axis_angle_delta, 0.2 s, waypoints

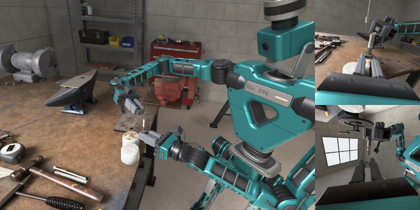R 444 -261 180, 4 100 -6, -96 3 -26, 20. L 444 -213 100, 41 -91 3, -91 -42 -3, 17. Camera 737 263 518, -52 -72 -46, -83 56 6

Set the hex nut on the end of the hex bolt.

right position: -0.8 -0.1 0.2; rotation: 0.29 0.66 -0.70 8.9; gripper: 0.0
left position: 0.0 0.0 0.0; gripper: 0.0
